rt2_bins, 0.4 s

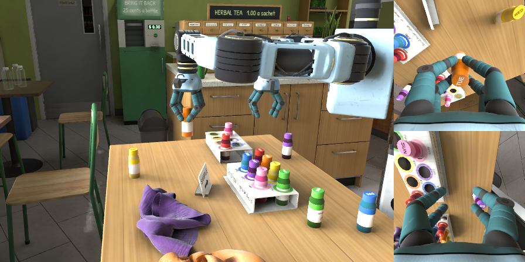R 337 -25 152, 1 0 -100, -80 -60 -1, 46, tips 19 -31 131, 19 31 131, -19 31 131, -19 -32 131. L 493 249 181, 0 1 -100, 99 15 0, 6, tips 19 12 130, 19 -11 130, -19 -9 130, -19 12 130. Base. Camera -8 1095 436, 46 -84 -29, -87 -49 0

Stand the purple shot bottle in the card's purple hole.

0 72 129 118 129 128 97 149 128 128 128 128 128 128 128 128 128 128 128 128 116 51 126 128 128 160 255 128 128 128 128 128 128 128 128 128 128 128 128 128 128 128
